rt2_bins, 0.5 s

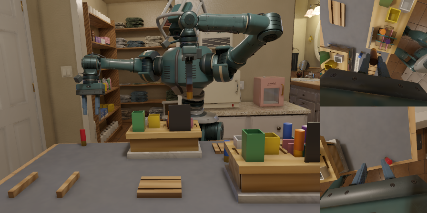R 516 -239 169, 18 9 -98, 41 -91 0, 41. L 429 175 294, 0 0 -100, -91 -42 0, 21. Base. Camera 1238 494 365, -86 -47 -18, -47 88 -4

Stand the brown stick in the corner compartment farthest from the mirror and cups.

0 130 82 95 133 119 128 159 71 100 79 128 128 128 252 128 128 128
